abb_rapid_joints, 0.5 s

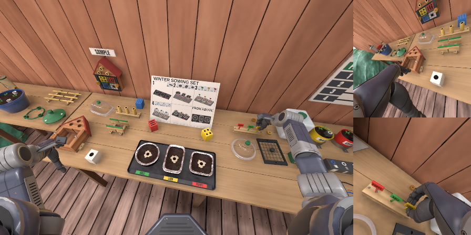R joints 54 54 -57 43 49 -46 -9, 610 -504 893, 0 0 -100, 98 -21 0, 11, tips 16 33 124, 24 60 125, 6 59 125, -10 40 66, -21 39 60. L joints 101 26 -60 114 23 -87 6, 361 479 1013, 0 0 -100, -83 -57 0, 96, tips 15 20 119, 21 -112 121, 4 -114 121, -13 -115 117, -29 -112 97. Torso joints 690. Base. Head 0 49. Camera 111 -1 1548, 66 0 -75, 0 -100 0
T_ROB_R: MoveAbsJ [54.0,53.9,-56.7,43.1,48.6,-45.7,-9.3], vmax, fine, tool0;
T_ROB_R: g_MoveTo 11.4;
T_ROB_R: Set_thumb [15.6,33.0,124.1];
T_ROB_R: Set_index [23.8,59.6,125.2];
T_ROB_R: Set_middle [6.4,59.2,125.1];
T_ROB_R: Set_ring [-9.9,40.0,66.1];
T_ROB_R: Set_little [-21.5,39.2,59.9];
T_ROB_L: MoveAbsJ [101.0,26.3,-60.4,113.9,23.4,-87.2,6.4], vmax, fine, tool0;
T_ROB_L: g_MoveTo 96.0;
T_ROB_L: Set_thumb [15.1,20.3,118.7];
T_ROB_L: Set_index [21.0,-112.4,121.3];
T_ROB_L: Set_middle [4.3,-114.0,120.7];
T_ROB_L: Set_ring [-12.6,-115.0,117.0];
T_ROB_L: Set_little [-28.5,-112.1,96.8];
Set_torso [689.8];
Set_base [0.0,0.0,0.0];
Set_head [-0.1,48.7];

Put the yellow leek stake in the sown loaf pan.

T_ROB_R: g_MoveTo 0.0;
T_ROB_R: Set_thumb [14.6,37.5,124.1];
T_ROB_R: Set_index [23.8,52.1,125.3];
T_ROB_R: Set_middle [6.4,51.2,125.2];
T_ROB_R: Set_little [-21.2,39.2,60.0];
T_ROB_L: Set_thumb [15.2,20.3,118.7];
T_ROB_L: Set_index [21.5,-116.7,118.3];
T_ROB_L: Set_middle [4.3,-114.1,120.7];
T_ROB_L: Set_little [-28.8,-112.8,96.5];
Set_base [0.1,0.0,0.0];
